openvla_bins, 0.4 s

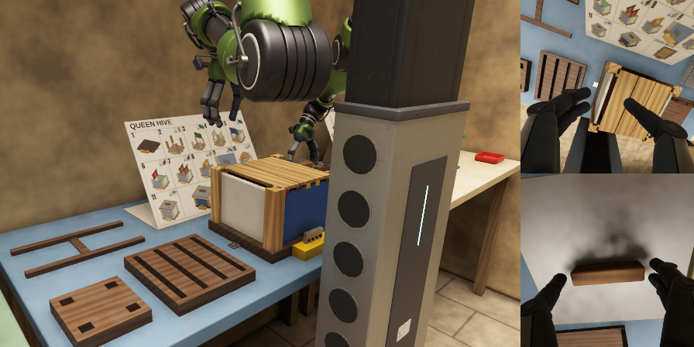R 158 -40 1489, -4 96 29, 76 -16 63, 118, tips 0 -68 146, 12 67 147, -12 67 147. L -84 -131 922, -6 92 40, 55 -30 78, 46, tips 0 32 145, 12 -31 146, -12 -31 146. Base. Camera 455, 3 -96 -29

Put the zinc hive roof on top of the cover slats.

128 128 129 128 128 128 229 128 131 128 128 126 128 128 125 128 128 128 128 128 128 128 95 128 128 128 128 128 128 128 128 128 128 128 128
